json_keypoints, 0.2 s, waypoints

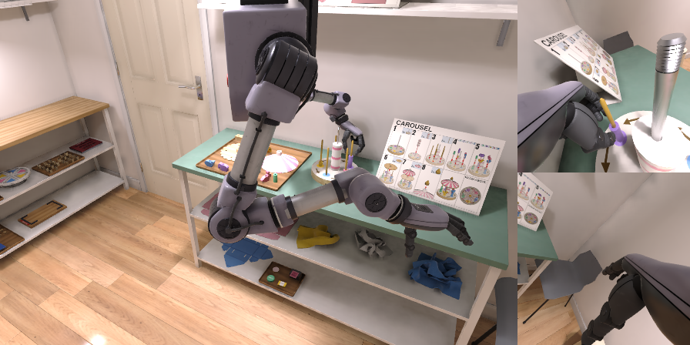R 380 -302 306, 36 -12 -92, 93 13 35, 96, tips 15 -12 123, 26 105 124, 5 106 125, -16 106 122, -40 102 103. L 389 521 114, -7 -27 -96, -94 33 -3, 30, tips 15 -25 125, 22 -70 125, 5 -69 126, -11 -40 66, -27 -37 59. Base. Camera -1 -911 885, -3 85 -52, 100 1 -4
{"right": {"points": [336.0, -287.8, 417.4, 325.8, -309.4, 286.2, 433.4, -293.9, 326.6], "thumb": [15.0, -12.1, 123.0], "index": [25.9, 105.5, 124.4], "middle": [5.0, 106.4, 125.3], "ring": [-16.1, 106.2, 121.7], "little": [-39.7, 102.0, 103.2]}, "left": {"points": [397.7, 553.8, 229.0, 365.7, 529.2, 113.3, 412.8, 512.5, 114.6], "thumb": [15.1, -24.5, 124.5], "index": [22.5, -69.6, 125.4], "middle": [5.0, -69.5, 125.8], "ring": [-11.3, -39.7, 65.5], "little": [-27.0, -37.5, 59.1]}, "base": [0.0, 0.0, 0.000]}

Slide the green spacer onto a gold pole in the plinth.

{"right": {"points": [335.9, -287.8, 417.4, 325.7, -309.5, 286.3, 433.3, -294.0, 326.6], "thumb": [15.0, -12.0, 123.1], "index": [25.9, 105.4, 124.4], "middle": [5.0, 106.3, 125.3], "ring": [-16.1, 106.2, 121.8]}, "left": {"points": [405.6, 555.1, 274.9, 367.9, 533.6, 159.3, 421.1, 509.5, 161.1], "thumb": [15.1, -19.8, 124.5], "index": [22.5, -73.2, 125.4], "middle": [5.0, -73.4, 124.9], "ring": [-11.4, -39.7, 65.6], "little": [-27.3, -37.5, 58.4]}, "base": [-0.1, 0.0, 0.000]}
